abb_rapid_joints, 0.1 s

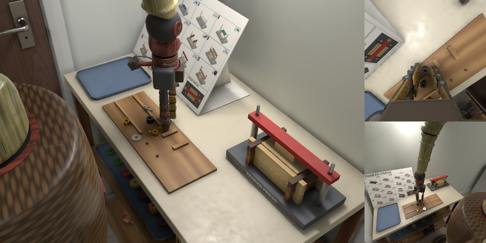R joints -31 30 50 86 -1 14 62, 444 253 37, 0 0 -100, -50 -87 0, 30. Torso joints 404. Camera 140 -510 732, 32 69 -66, 91 -42 0
MoveAbsJ [-31.4,29.7,50.1,86.0,-0.6,14.0,61.9], vmax, fine, tool0;
g_MoveTo 29.8;
Set_torso [404.2];

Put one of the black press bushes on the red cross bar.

MoveAbsJ [-31.4,30.4,50.2,85.5,-0.6,13.7,61.9], vmax, fine, tool0;
